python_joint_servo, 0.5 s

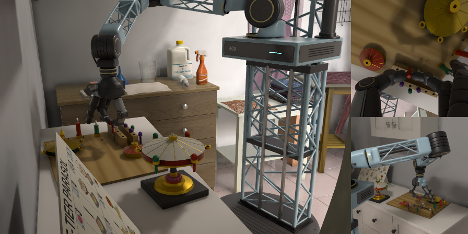R joints 63 78 66 107 -84 64 122, 665 -178 889, 0 1 -100, 15 -99 -1, 10, tips 0 -19 157, 30 106 171, 0 15 160, -30 106 171. Torso joints 634. Base. Camera 1204 899 1283, -58 -76 -30, -79 61 -2
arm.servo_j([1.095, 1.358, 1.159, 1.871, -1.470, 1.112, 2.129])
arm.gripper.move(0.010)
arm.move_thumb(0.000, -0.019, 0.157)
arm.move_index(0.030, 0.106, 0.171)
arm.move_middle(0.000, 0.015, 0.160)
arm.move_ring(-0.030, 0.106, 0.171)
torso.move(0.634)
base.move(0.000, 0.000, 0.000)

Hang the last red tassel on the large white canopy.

arm.servo_j([0.960, 1.349, 1.231, 1.863, -1.443, 1.183, 1.647])
arm.gripper.move(0.000)
arm.move_thumb(0.000, -0.017, 0.156)
arm.move_index(0.030, 0.105, 0.171)
arm.move_middle(0.000, 0.011, 0.158)
arm.move_ring(-0.030, 0.106, 0.170)
